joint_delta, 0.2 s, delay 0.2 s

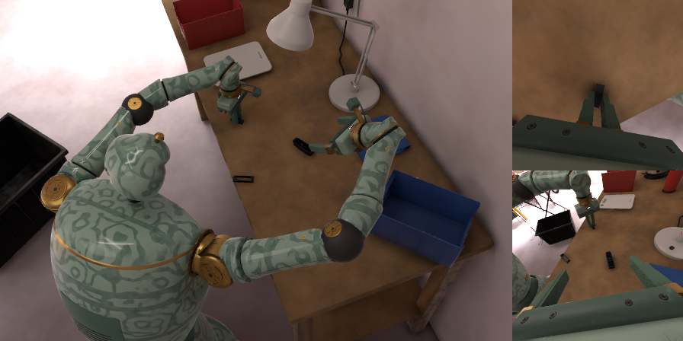R joints -1 121 24 82 -36 86 -101, 597 -346 1002, 25 76 -59, 95 -30 1, 110. L joints 126 -5 -106 40 -102 107 -84, 694 8 820, 0 -1 -100, -100 4 0, 13. Torso joints 91. Camera -219 -623 2053, 49 31 -81, 43 -90 -9

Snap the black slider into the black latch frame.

R501500500500500500500500 L509498499496502510493487
